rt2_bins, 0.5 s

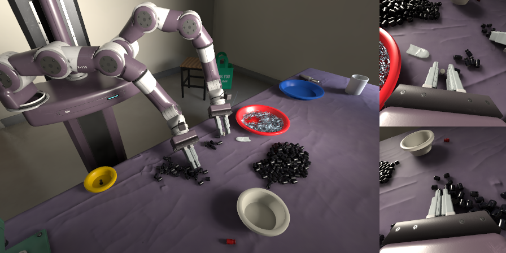R 515 192 768, 81 -14 -58, -18 -98 -2, 5. L 453 411 770, 68 -33 -65, -44 -90 0, 23. Camera 884 -120 1313, -62 49 -61, 63 78 -2

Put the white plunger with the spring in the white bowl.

0 128 128 128 128 128 128 255 128 128 128 128 128 128 254
